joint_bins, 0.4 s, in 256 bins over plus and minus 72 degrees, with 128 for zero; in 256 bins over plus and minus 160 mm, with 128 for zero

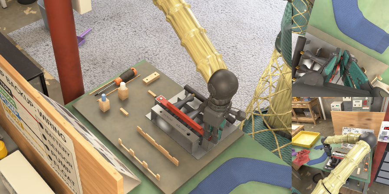R joints 115 44 55 114 100 68 -22, 678 -178 97, -1 0 -100, 100 -8 -1, 9. Torso joints 611. Camera 1481 71 1108, -59 -37 -72, -54 84 1

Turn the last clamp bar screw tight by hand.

132 126 122 126 131 124 206 0 129
